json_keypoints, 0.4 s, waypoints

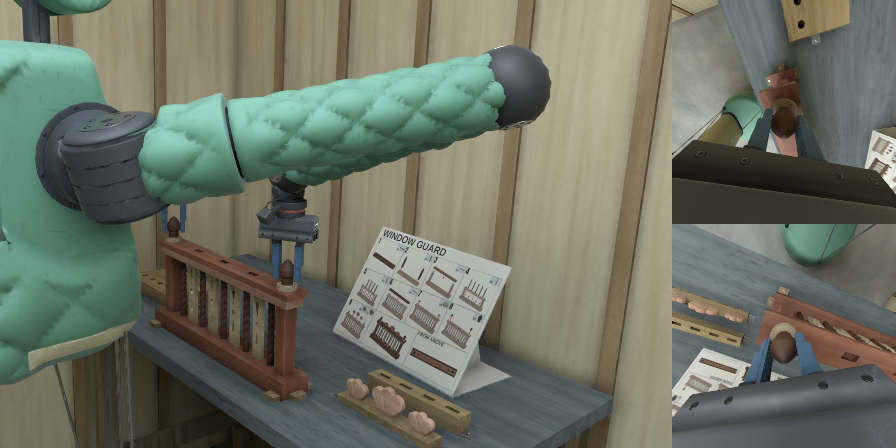R 505 -66 256, 0 0 -100, -55 83 0, 31. L 503 390 257, 0 0 -100, 88 -47 0, 31. Base. Camera -320 -1099 666, 66 72 -22, 74 -67 5
{"right": {"points": [504.5, -65.5, 375.5, 518.7, -87.1, 255.6, 490.6, -44.5, 255.5]}, "left": {"points": [502.6, 390.2, 377.0, 525.3, 378.0, 257.0, 480.3, 402.1, 257.0]}, "base": [0.0, 0.0, 0.000]}

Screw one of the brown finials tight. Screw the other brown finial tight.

{"right": {"points": [505.1, -64.6, 375.4, 498.8, -85.1, 255.5, 510.5, -45.3, 255.3]}, "left": {"points": [501.9, 390.5, 376.3, 504.4, 380.9, 256.3, 500.2, 400.5, 256.3]}}
